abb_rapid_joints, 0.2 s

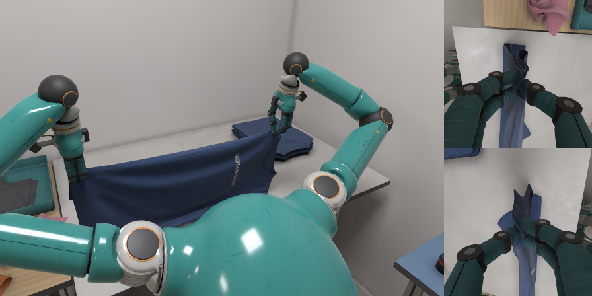R joints 141 99 -64 116 -64 109 52, 413 -299 1084, 25 2 -97, -97 -6 -25, 0, tips 0 -6 146, 12 10 146, -12 12 147. L joints 147 105 -66 121 -59 113 60, 368 321 1086, 23 2 -97, 97 7 23, 0, tips 0 8 145, 12 -7 146, -12 -6 146. Torso joints 334. Base. Camera -372 286 1531, 79 -39 -48, -43 -90 3
T_ROB_R: MoveAbsJ [141.4,98.5,-63.8,115.8,-63.8,108.8,51.6], vmax, fine, tool0;
T_ROB_R: g_MoveTo 0.0;
T_ROB_R: Set_thumb [0.0,-6.1,145.7];
T_ROB_R: Set_index [11.5,9.8,146.0];
T_ROB_R: Set_middle [-11.5,11.7,146.6];
T_ROB_L: MoveAbsJ [147.3,104.5,-66.0,120.8,-59.4,112.8,59.8], vmax, fine, tool0;
T_ROB_L: g_MoveTo 0.0;
T_ROB_L: Set_thumb [0.0,7.7,144.8];
T_ROB_L: Set_index [11.5,-6.7,146.3];
T_ROB_L: Set_middle [-11.5,-6.2,146.3];
Set_torso [333.7];
Set_base [0.0,0.0,0.0];

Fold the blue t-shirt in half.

T_ROB_R: MoveAbsJ [142.3,102.0,-61.7,120.4,-60.9,109.1,53.8], vmax, fine, tool0;
T_ROB_R: Set_thumb [0.0,25.8,123.8];
T_ROB_R: Set_index [11.5,-14.0,133.6];
T_ROB_R: Set_middle [-11.5,-14.3,133.6];
T_ROB_L: MoveAbsJ [148.6,107.3,-63.6,124.8,-55.9,113.4,62.4], vmax, fine, tool0;
T_ROB_L: Set_thumb [0.0,-22.2,125.0];
T_ROB_L: Set_index [11.5,17.5,132.9];
T_ROB_L: Set_middle [-11.5,17.7,132.8];
Set_base [-0.1,0.0,0.0];
